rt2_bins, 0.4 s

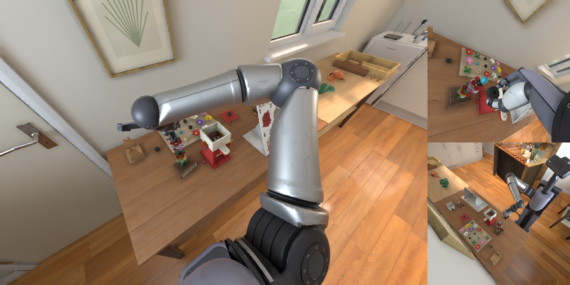R 487 -128 309, 2 0 -100, 78 -63 2, 14, tips 13 20 104, 13 55 105, 5 37 53, -8 36 47. Base. Head -35 50. Camera 114 -46 685, 53 -37 -77, -57 -82 0

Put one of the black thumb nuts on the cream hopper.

0 103 59 138 128 125 81 255 128 128 128 128 128 128 128 128 128 128 128 128 128 128 128 128 128
